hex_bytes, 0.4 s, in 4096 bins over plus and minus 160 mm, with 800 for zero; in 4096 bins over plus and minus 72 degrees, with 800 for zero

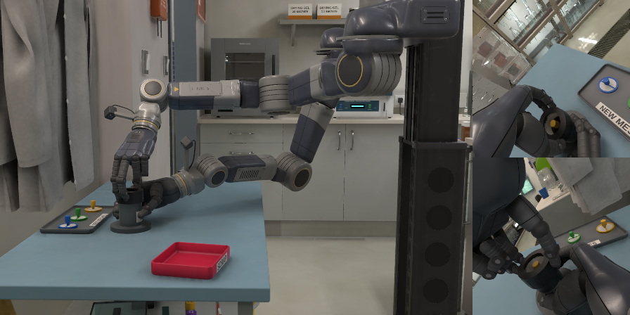R -237 296 1226, -31 42 -85, -94 0 34, 42, tips 16 18 124, 25 74 125, 8 76 125, -10 43 56, -22 42 51. L -238 246 1225, 0 100 0, 26 0 96, 52, tips 14 -13 124, 24 -79 126, 7 -80 125, -10 -43 56, -22 -42 51. Base. Camera 331, 0 14 99, 100 0 0

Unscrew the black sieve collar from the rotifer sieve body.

800800800800800800B938008008008008008008008008008008008008008008008107F87F58008034969F37FB84C80C7FD7E88007F97DC7FF800800800800800800800800800
